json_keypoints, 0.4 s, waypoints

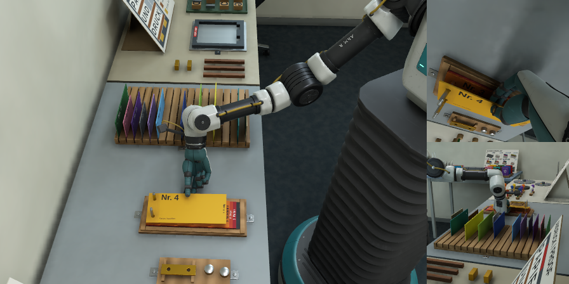R 610 -221 849, 54 79 -28, -25 -16 -95, 2, tips 14 38 124, 23 53 125, 7 55 125, -10 43 56, -22 42 51. Base. Camera 874 447 1853, -31 -60 -74, -89 46 0
{"arm": {"points": [544.3, -315.9, 882.1, 612.4, -219.1, 859.4, 607.0, -222.6, 838.6], "thumb": [13.5, 37.5, 124.1], "index": [23.4, 53.5, 125.3], "middle": [6.5, 55.3, 125.2], "ring": [-9.9, 43.0, 56.1], "little": [-21.8, 42.0, 51.0]}, "base": [0.0, 0.0, 0.000]}

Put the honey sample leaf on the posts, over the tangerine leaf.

{"arm": {"points": [551.2, -304.4, 922.7, 611.9, -221.2, 859.7, 600.5, -233.4, 838.4], "thumb": [13.7, 35.5, 124.1], "index": [23.8, 56.1, 125.5], "middle": [6.5, 58.7, 125.0], "ring": [-10.0, 42.8, 55.9], "little": [-21.3, 41.5, 51.3]}}
